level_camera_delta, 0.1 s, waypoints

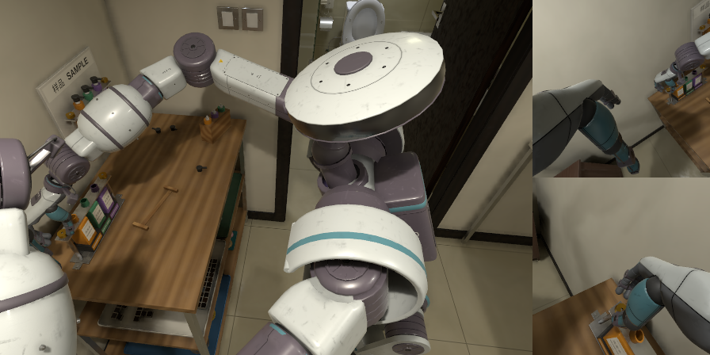R -603 786 551, 1 100 0, -92 1 -40, 40, tips 20 25 154, 34 85 155, 9 85 154. L -403 455 277, 0 100 0, 98 0 -20, 119, tips 22 14 152, 30 -130 154, 6 -130 154. Base. Camera 1761, 1 70 71, 100 -1 0

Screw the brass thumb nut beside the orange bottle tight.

R489500487500500500487t502507499i500501500m500501500 L499500499500500500500 B499500500
